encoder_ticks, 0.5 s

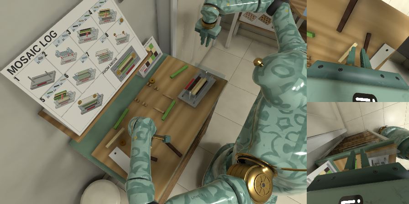R joints 118 62 -96 105 -122 117 -81, 505 -331 142, 0 -2 -100, -100 8 0, 16. L joints 135 54 -125 117 127 -86 90, 472 262 88, 0 -2 -100, -15 99 -2, 16. Torso joints 208. Base. Camera 248 451 972, 32 -38 -87, -84 -54 -7
3395,2754,954,3247,664,3374,1127,16,3579,2659,621,3378,3494,1066,3067,16,208,0,0,2048

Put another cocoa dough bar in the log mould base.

3395,2754,954,3248,663,3374,1128,16,3523,2719,649,3363,3450,1042,3084,16,208,0,0,2048
